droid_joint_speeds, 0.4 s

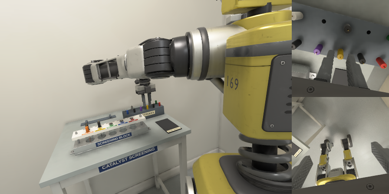R joints 136 33 -105 97 -51 98 -119, 384 -126 369, 0 0 -100, 0 -100 0, 110. L joints 76 69 -82 104 -96 87 68, 419 342 89, -1 0 -100, 53 -85 -1, 24. Torso joints 439. Base. Camera -318 195 346, 94 19 -27, 17 -98 -11

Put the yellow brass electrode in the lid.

[0.00, 0.00, 0.00, 0.00, 0.00, 0.00, 0.00, 0.00, -0.07, -0.02, -0.03, -0.03, -0.05, -0.09, 0.00, 0.78, 0.000, 0.000, 0.000, 0.000]
